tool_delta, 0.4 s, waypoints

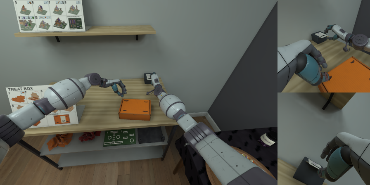R 132 600 910, -7 55 83, -5 -84 55, 32, tips 21 32 153, 30 84 155, 6 84 155. L -124 558 644, 50 85 -17, -39 5 -92, 16, tips 22 -40 153, 30 -76 155, 6 -76 155. Base. Camera 705, 0 65 76, 100 0 0

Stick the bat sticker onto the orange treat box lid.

R502487516500500500501t500499500i499500500m500500500 L499499501500500501501t500500500i500500500m500500500 B501501500
